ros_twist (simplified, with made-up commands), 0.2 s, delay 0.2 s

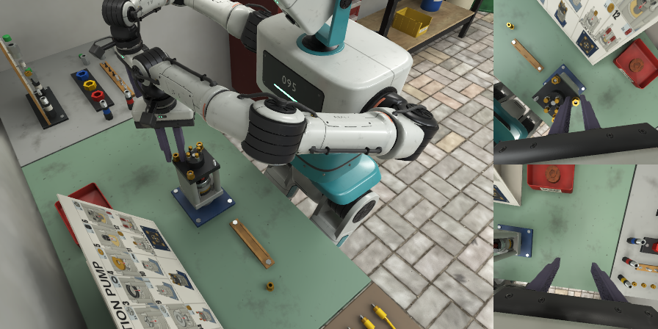R 377 -361 193, 0 0 -100, 4 -100 0, 77. L 404 -118 185, 0 0 -100, 85 -53 0, 23. Base. Camera 574 458 815, -36 -54 -76, -82 57 -1

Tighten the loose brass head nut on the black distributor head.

right_twist: {linear: {x: 0.000, y: 0.000, z: 0.000}, angular: {x: 0.00, y: 0.00, z: 0.00}}
right_gripper: {position: 0.077}
left_twist: {linear: {x: 0.000, y: 0.000, z: 0.000}, angular: {x: 0.00, y: 0.00, z: 0.00}}
left_gripper: {position: 0.000}
cmd_vel: {linear: {x: 0.000, y: 0.000}, angular: {z: 0.00}}
